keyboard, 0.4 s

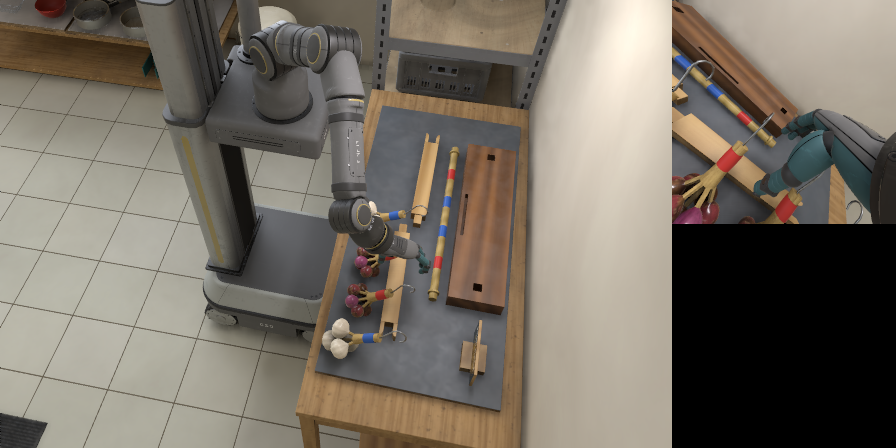R 134 1094 663, 2 99 10, 98 0 -19, 73, tips 13 -3 105, 18 81 106, 3 82 105. Base. Camera 1219, 0 82 57, 100 0 0

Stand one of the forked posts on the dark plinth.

> a2 f31 w3 x21 thumb 0 5 0 index 0 -5 0 middle 0 -4 0
